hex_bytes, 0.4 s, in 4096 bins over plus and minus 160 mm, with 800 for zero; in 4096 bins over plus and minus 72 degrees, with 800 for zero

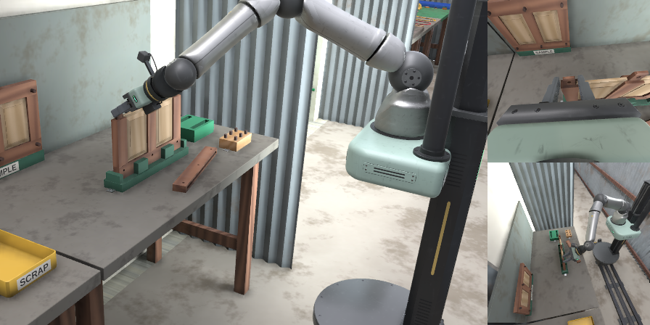R -296 465 1397, -73 57 37, 45 0 90, 35. Base. Camera 690, 2 39 92, 100 -6 0

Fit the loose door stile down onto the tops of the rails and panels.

6669666B679A7608F1A0B800800800
